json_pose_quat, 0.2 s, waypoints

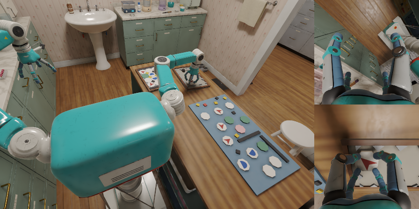R 395 -647 54, 0 0 -100, 65 -76 0, 43, tips 0 -27 123, 29 0 123, 0 30 123, -30 0 123. L 499 282 274, 0 0 -100, 0 -100 0, 126, tips 0 73 123, 73 0 123, 0 -73 123, -73 0 123. Base. Camera -327 10 768, 60 -32 -74, -41 -91 6
{"right": {"position": [0.395, -0.647, 0.054], "rotation": [0.002, -0.939, -0.344, 0.001], "gripper": 0.043, "thumb": [0.000, -0.027, 0.123], "index": [0.029, 0.000, 0.123], "middle": [0.000, 0.030, 0.123], "ring": [-0.030, 0.000, 0.123]}, "left": {"position": [0.499, 0.282, 0.274], "rotation": [0.000, 1.000, 0.000, -0.001], "gripper": 0.126, "thumb": [0.000, 0.073, 0.123], "index": [0.073, 0.000, 0.123], "middle": [0.000, -0.073, 0.123], "ring": [-0.073, 0.000, 0.123]}, "base": [0.000, 0.000, 0.000]}

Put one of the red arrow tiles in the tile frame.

{"right": {"position": [0.395, -0.645, 0.049], "gripper": 0.029, "thumb": [0.000, -0.005, 0.112], "index": [-0.003, 0.000, 0.106], "middle": [0.000, -0.004, 0.106], "ring": [0.004, 0.000, 0.106]}}
